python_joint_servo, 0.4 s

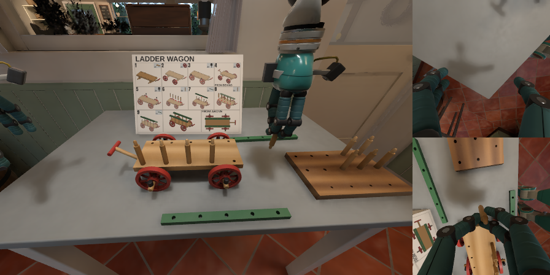R joints 101 55 -103 101 -81 66 68, 451 -172 888, -4 -3 -100, -99 10 3, 0, tips 0 -8 145, 12 13 147, -12 3 144. L joints 73 83 -77 102 -88 72 -112, 439 379 882, 1 0 -100, -85 -53 0, 118, tips 0 69 145, 12 -67 147, -12 -67 147. Torso joints 481. Base. Head -3 36. Camera 196 -4 1052, 81 -4 -58, -5 -100 0
right.servo_j([1.766, 0.960, -1.794, 1.757, -1.407, 1.153, 1.179])
right.gripper.move(0.000)
right.move_thumb(0.000, -0.008, 0.145)
right.move_index(0.012, 0.013, 0.147)
right.move_middle(-0.012, 0.003, 0.144)
left.servo_j([1.268, 1.441, -1.337, 1.774, -1.544, 1.251, -1.962])
left.gripper.move(0.118)
left.move_thumb(0.000, 0.069, 0.145)
left.move_index(0.012, -0.067, 0.147)
left.move_middle(-0.012, -0.067, 0.147)
torso.move(0.481)
base.move(0.000, 0.000, 0.000)
head.move(-0.051, 0.620)

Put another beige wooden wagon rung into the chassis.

right.servo_j([1.793, 0.774, -1.737, 1.723, -1.393, 1.205, 1.084])
right.move_thumb(0.000, 0.000, 0.142)
right.move_index(0.012, 0.000, 0.142)
right.move_middle(-0.012, 0.002, 0.144)
left.servo_j([1.268, 1.441, -1.337, 1.775, -1.544, 1.251, -1.962])
left.move_thumb(0.000, 0.068, 0.145)
head.move(-0.053, 0.619)
